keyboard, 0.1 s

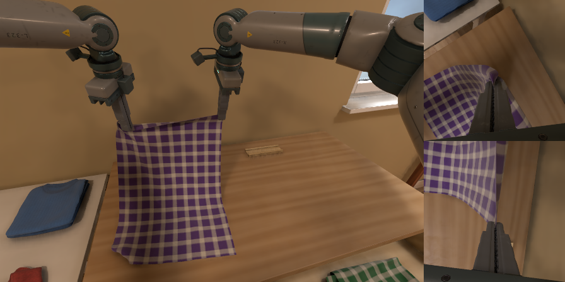R 32 268 592, -6 97 25, -16 -25 95, 2. L -251 267 517, -6 97 25, 17 -23 96, 2. Base. Head -6 32. Camera 1400, 0 53 85, 100 0 0

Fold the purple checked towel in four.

R> a2 f6 w6 x2 L> a2 f6 w6 x2
